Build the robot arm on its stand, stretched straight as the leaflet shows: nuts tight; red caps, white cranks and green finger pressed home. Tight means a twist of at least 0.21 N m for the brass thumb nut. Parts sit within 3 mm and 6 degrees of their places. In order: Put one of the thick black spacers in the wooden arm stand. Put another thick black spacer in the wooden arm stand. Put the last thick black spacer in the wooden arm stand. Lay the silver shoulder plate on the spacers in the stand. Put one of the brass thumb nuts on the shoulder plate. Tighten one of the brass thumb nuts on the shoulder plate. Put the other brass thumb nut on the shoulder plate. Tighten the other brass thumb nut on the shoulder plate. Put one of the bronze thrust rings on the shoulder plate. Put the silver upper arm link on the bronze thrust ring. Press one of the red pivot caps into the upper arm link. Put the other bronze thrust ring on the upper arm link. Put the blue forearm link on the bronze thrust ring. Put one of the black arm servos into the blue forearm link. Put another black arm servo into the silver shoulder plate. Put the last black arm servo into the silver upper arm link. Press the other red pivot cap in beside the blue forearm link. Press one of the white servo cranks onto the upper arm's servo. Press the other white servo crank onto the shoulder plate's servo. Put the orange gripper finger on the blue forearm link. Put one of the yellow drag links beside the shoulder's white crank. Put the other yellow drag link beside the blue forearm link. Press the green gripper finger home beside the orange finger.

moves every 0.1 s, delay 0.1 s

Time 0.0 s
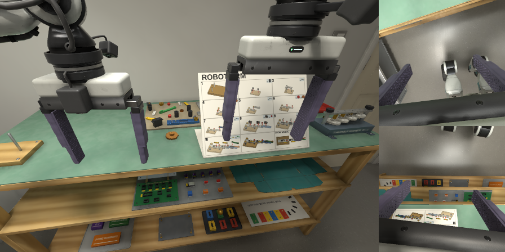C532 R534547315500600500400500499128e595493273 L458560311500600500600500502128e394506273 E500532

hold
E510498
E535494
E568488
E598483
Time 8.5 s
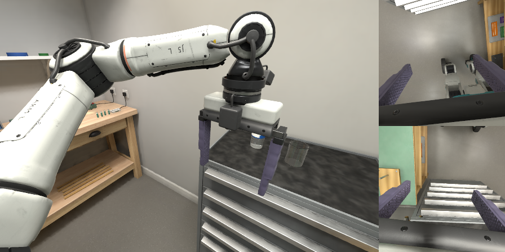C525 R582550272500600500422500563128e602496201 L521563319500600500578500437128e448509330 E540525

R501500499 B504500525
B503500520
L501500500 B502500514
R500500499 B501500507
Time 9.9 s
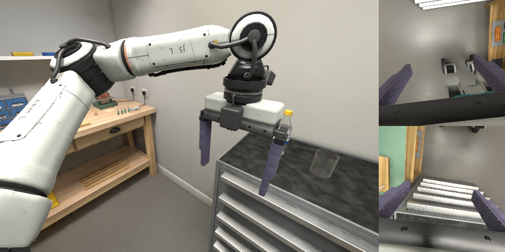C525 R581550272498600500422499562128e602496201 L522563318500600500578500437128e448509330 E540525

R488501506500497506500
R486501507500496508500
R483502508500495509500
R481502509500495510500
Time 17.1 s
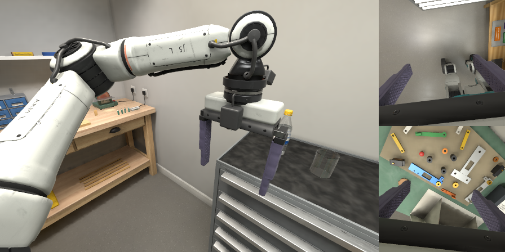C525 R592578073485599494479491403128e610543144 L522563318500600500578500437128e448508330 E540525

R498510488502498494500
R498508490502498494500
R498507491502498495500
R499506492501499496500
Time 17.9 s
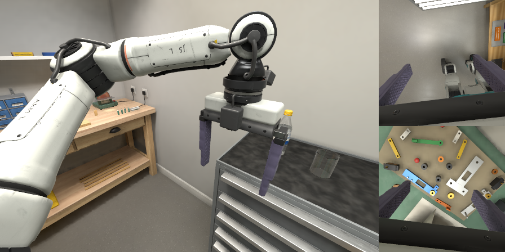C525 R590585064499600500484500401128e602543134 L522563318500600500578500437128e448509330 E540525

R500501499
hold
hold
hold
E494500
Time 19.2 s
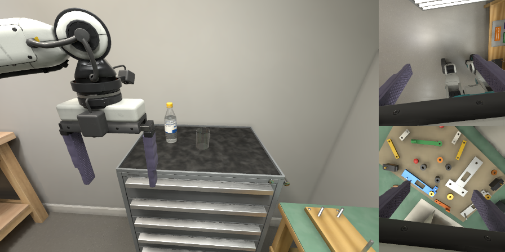C525 R676585165500600500554500416128e638543225 L455563310500600500600500505128e393509269 E498525

E368500
E393500
E424500
hold
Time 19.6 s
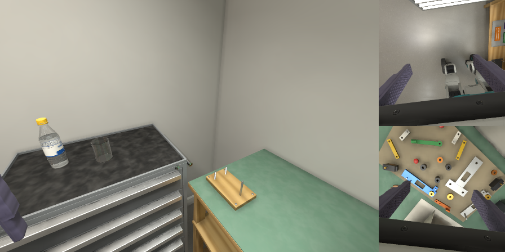C525 R682585268500600500590500457128e618543299 L418563273500600500582500557128e387509206 E466525

hold
hold
hold
hold
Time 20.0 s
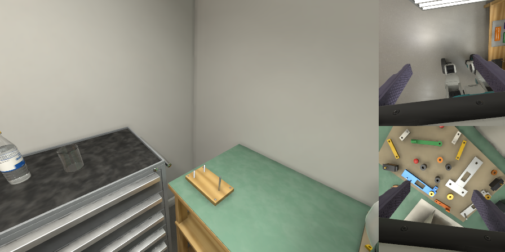C525 R677585287500600500594500466128e610543311 L414563264500600500576500565128e390509194 E460525

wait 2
R497506501500498500460
R494514503500496500460
R489527507500492500460
R484539510500488500460e481503523
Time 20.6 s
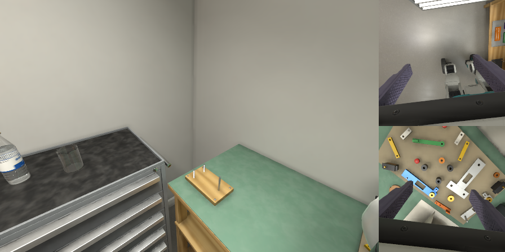C525 R675590288500600500596500471107e608543313 L414563264500600500576500565128e390509194 E460525

R480548511500486500460e478504524
R478551511500486500460e478503522
R480548511500487500460
R483542509499488500465
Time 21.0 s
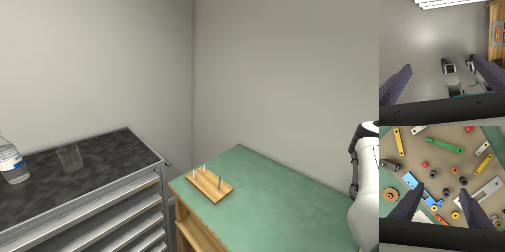C525 R666610292500600501600500491063e599544322 L414563264500600500576500565128e390508194 E460525

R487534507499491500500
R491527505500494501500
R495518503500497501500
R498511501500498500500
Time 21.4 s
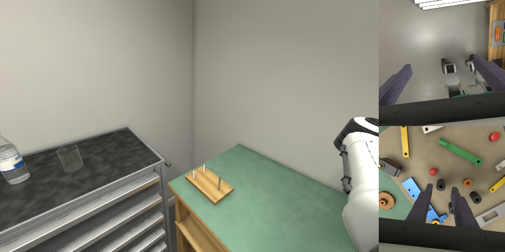C525 R661625295499600501600501503038e594543326 L414563264500600500576500565128e390508194 E460525

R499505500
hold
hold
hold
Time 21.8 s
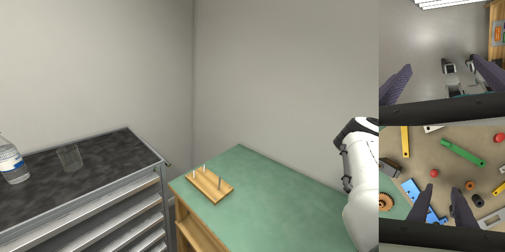C525 R661627295500600501600500505038e594543326 L414563264500600500576500565128e390508194 E460525

hold
R504497499500500500494
R509495497
R517495494
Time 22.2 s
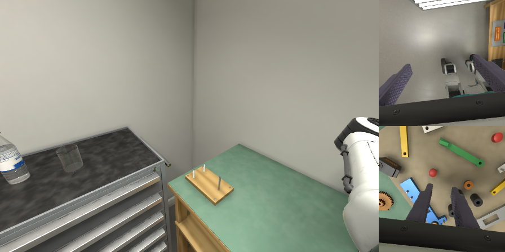C525 R662626295500600500600500505038e595544325 L414563264500600500576500565128e390508194 E460525

R523496492500501500500
R522499492
R518502494
R511505497
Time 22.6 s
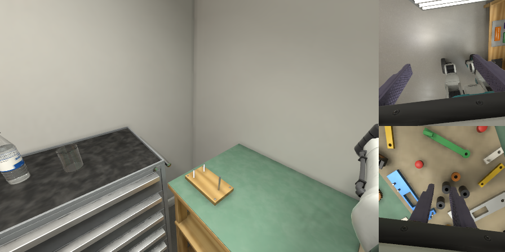C525 R671625292499600500600501504032e601544320 L414563264500600500576500565128e390508195 E460525

R505505499
R501503500
R500501500
hold
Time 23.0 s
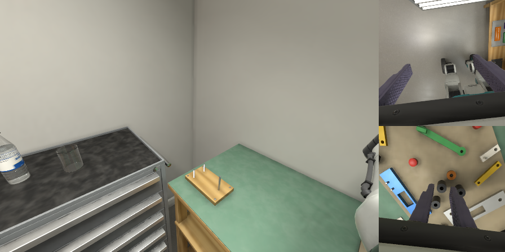C525 R673626291500600500600500504032e604545317 L414563264500600500576500565128e390508194 E460525

hold
R500506500
R500512500
R500515500
R500515500
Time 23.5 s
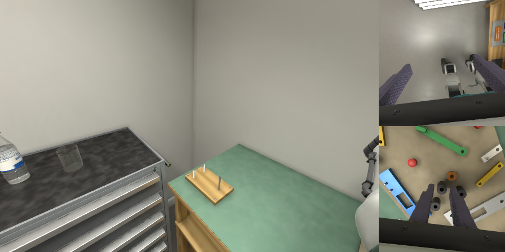C525 R673629291500600501600500504032e604545317 L414563264500600500576500565128e390508194 E460525

R500512500
R500508500
hold
hold
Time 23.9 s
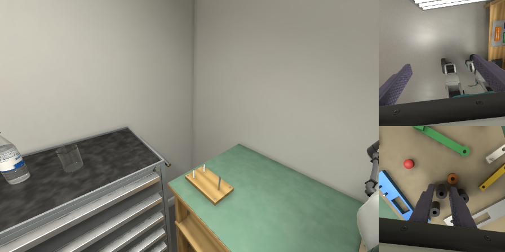C525 R673634291500600501600500504032e605545316 L414563264500600500576500565128e390508194 E460525

R500500499499500500468
hold
hold
hold
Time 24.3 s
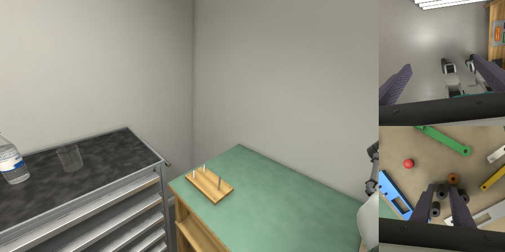C525 R673634291500600500600500504032e605545316 L414563264500600500576500565128e390508194 E460525

hold
hold
R500499500
R500492500
R500485500
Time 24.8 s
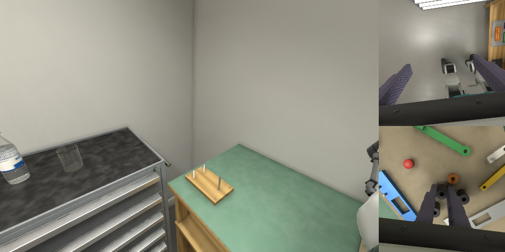C525 R673634291500600500600500504021e605545316 L414563264500600500576500565128e390508194 E460525

R500483500
R500485500
R500491501
hold
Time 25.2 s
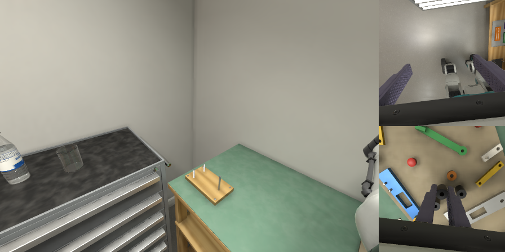C525 R673628291500600500600500504021e604545317 L414563264500600500576500565128e390508194 E460525

hold
hold
R498494501
R493487504500501500500
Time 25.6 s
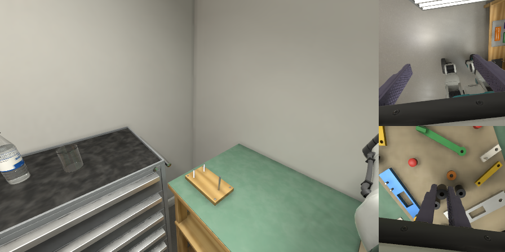C525 R673627291500600500600500504021e604545317 L414563264500600500576500565128e390508194 E460525

R480483512500504500500
R466483521500506500500
R454487528500508500500e456498533
R448491531500510501500e448498532
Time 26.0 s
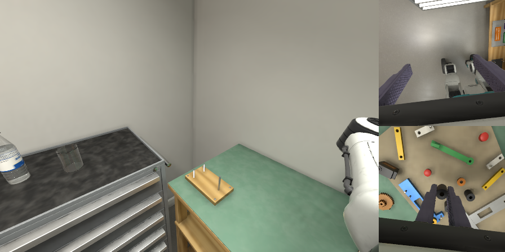C525 R662620298501600500600499497021e595543325 L414563264500600500576500565128e390508195 E460525

R445493532500510501500e445499528
R445493533500510501500e444497522
R445493533500510501500
R445493533500510502500
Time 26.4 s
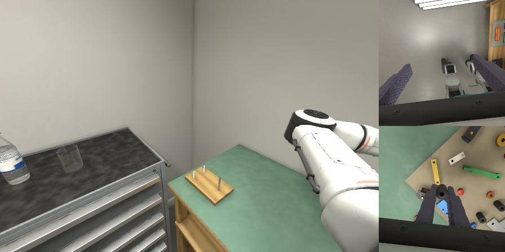C525 R638617312501600500598499482021e570543337 L414563264500600500576500565128e390508195 E460525

R445493533500510502500
R446493533499510501500
R446493533499510501500
R445493533500510501500
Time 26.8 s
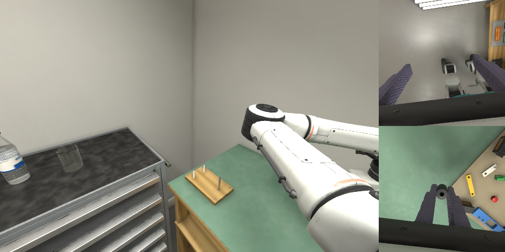C525 R614613326501600500594499467021e543540340 L414563264500600500576500565128e390508194 E460525

R446493533500510501500e442500486
R446493533500510501500
R446493532500510501500
R446493532501510500500
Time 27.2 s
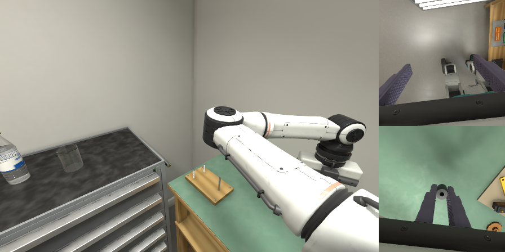C525 R590610340500600499588499453021e517540333 L414563264500600500576500565128e390508194 E460525

R446493533501510500500
R446493533500511501500
R446493533500511501500
R446493533500510501500
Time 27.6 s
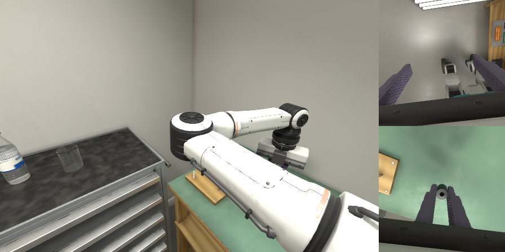C525 R566607354501600499580499440021e499540322 L414563264500600500576500565128e390508194 E460525

R446493532500510501500
R448494532501510501500
R452496529501509501500
R458499525501508501500
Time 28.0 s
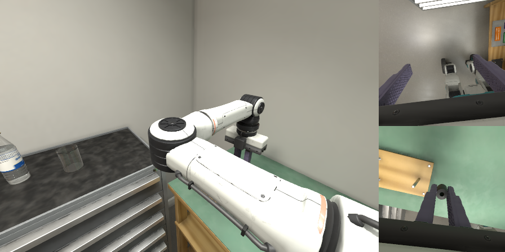C525 R542604368500600499570499429021e491539314 L414563264500600500576500565128e390508194 E460525

R469506519501506500500
R479512513500504500500
R489513507
R497510503
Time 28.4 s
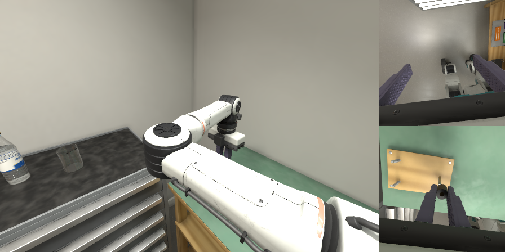C525 R530607375501600499564499424021e489541312 L414563264500600500576500565128e390509194 E460525

R501505500
hold
hold
hold
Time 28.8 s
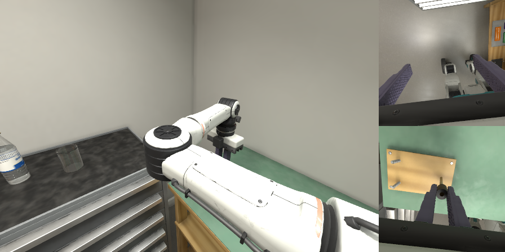C525 R529609375500600500564500423021e489542312 L414563264500600500576500565128e390509194 E460525

R500505501
R499509501
R499509501
R500506500
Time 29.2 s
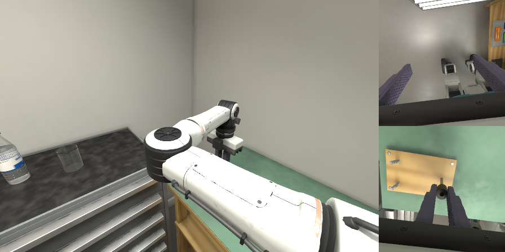C525 R529612375500600500564499423021e489544312 L414563264500600500576500565128e390509194 E460525

R500504500
R500504500
R500504500
R500504500
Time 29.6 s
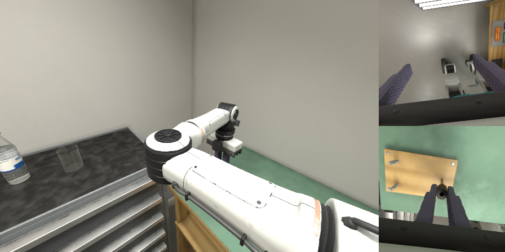C525 R529614375500600499564499423021e489545312 L414563264500600500576500565128e390509194 E460525

hold
hold
hold
R500505500
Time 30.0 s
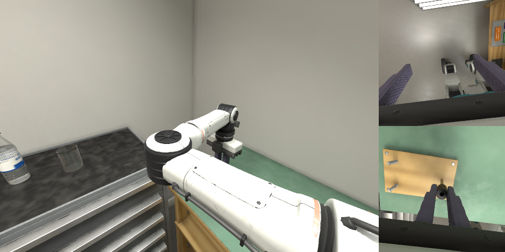C525 R529615375500600499564499423021e489545312 L414563264500600500576500565128e390509194 E460525

R500511500
R500518500
R500523500
R500525500
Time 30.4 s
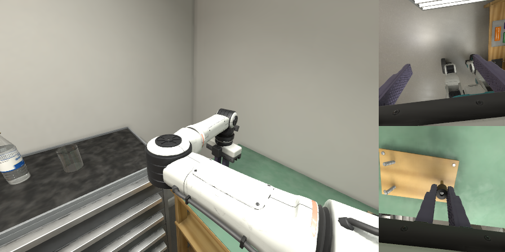C525 R529620375500600499564499423021e489547312 L414563264500600500576500565128e390509194 E460525

R500523500
R500519500501500500500
R500515500
R500511500
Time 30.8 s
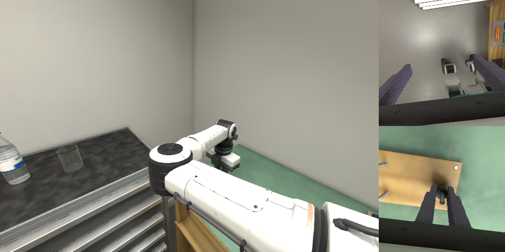C525 R529630375500600500564500423021e490552312 L414563264500600500576500565128e390509194 E460525

R500506500
R500503500
hold
hold
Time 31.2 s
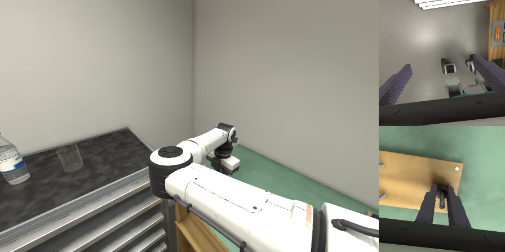C525 R529632375500600500564500423021e490554312 L414563264500600500576500565128e390509194 E460525

R500500500500500500510
R500500500500500500509
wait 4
R500499500
R500493500
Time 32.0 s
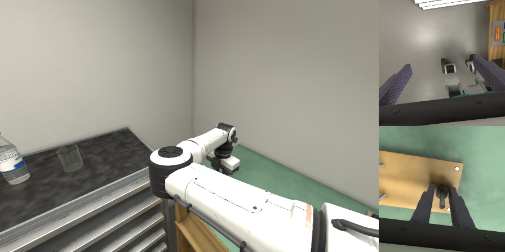C525 R529632375500600500564500423030e490554312 L414563264500600500576500565128e390509194 E460525

R500483500
R500467500
R503455499
R517458488
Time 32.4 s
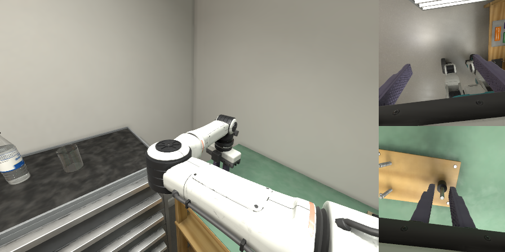C525 R529622375500600501564500423030e489550312 L414563264500600500576500565128e390509194 E460525

R533469477499499500500
R545485469
R552497465499499500500
R554503463
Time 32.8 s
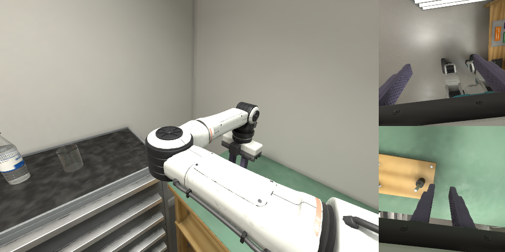C525 R545611365500600500565500424030e490543313 L414563264500600500576500565128e390509195 E460525

R554505463500499500508
R554506463500498500500
R553505463
R553505463499499499500e534500525
